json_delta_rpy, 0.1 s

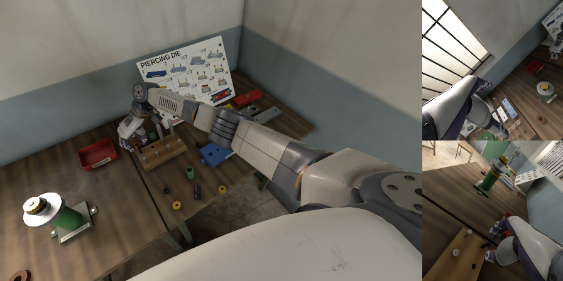R 613 62 929, 0 0 -100, -19 98 0, 26, tips 15 26 124, 24 67 125, 6 67 126, -10 40 66, -21 39 59. L 357 514 1380, 0 0 -100, -100 0 0, 96, tips 15 12 123, 21 -106 124, 4 -106 125, -13 -107 122, -28 -104 102. Base. Head -24 53. Camera 117 -31 1513, 55 -24 -80, -41 -91 0

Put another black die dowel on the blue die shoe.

{"right": {"position": {"x": 0.0, "y": -0.7, "z": -6.2}}}
